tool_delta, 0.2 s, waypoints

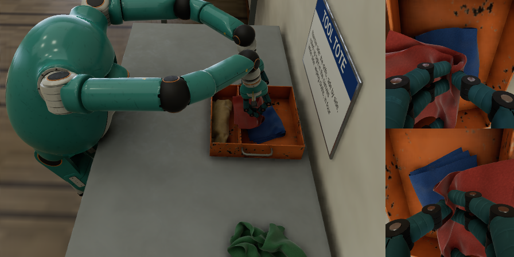R 228 902 972, 26 96 8, -96 26 4, 0, tips 0 -6 144, 12 6 146, -12 6 146. L 234 900 1072, 27 96 -10, 96 -27 1, 0, tips 0 9 146, 12 -7 146, -12 -6 147. Base. Camera 1022, 0 71 70, 100 0 0

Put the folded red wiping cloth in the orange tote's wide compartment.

R501493509504500500500t500528482i500478487m500476486 L501507509496500500500t500469480i500525486m500525485 B500500500
